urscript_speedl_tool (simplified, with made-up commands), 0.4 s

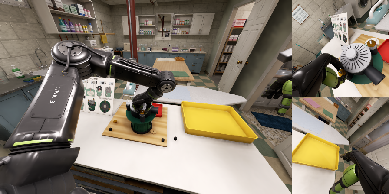R 469 215 289, 0 100 -1, 50 1 87, 96, tips 15 -12 123, 21 106 124, 4 106 125, -13 107 122, -28 104 102. L -19 343 388, -1 100 1, 92 1 -40, 17, tips 15 -30 124, 24 -62 125, 6 -63 125, -10 -43 56, -22 -42 51. Base. Camera 1423, 0 55 84, 100 0 0

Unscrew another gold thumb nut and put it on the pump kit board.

right: speedl(in_tool([0.002, -0.001, -0.001, 0.00, 0.00, 0.00]), a=5)
right: rq_move(0)
right: set_thumb([0.000, 0.000, 0.000])
right: set_index([0.000, 0.000, 0.000])
right: set_middle([0.000, 0.000, 0.000])
right: set_ring([0.000, 0.000, 0.000])
right: set_little([0.000, 0.000, 0.000])
left: speedl(in_tool([0.000, -0.001, -0.003, -0.01, 0.01, -0.65]), a=5)
left: rq_move(195)
left: set_thumb([-0.003, 0.053, 0.015])
left: set_index([0.002, -0.029, 0.007])
left: set_middle([0.002, -0.029, 0.009])
left: set_ring([0.000, 0.004, 0.001])
left: set_little([0.000, 0.000, 0.000])
set_base([0.000, 0.000, 0.000])
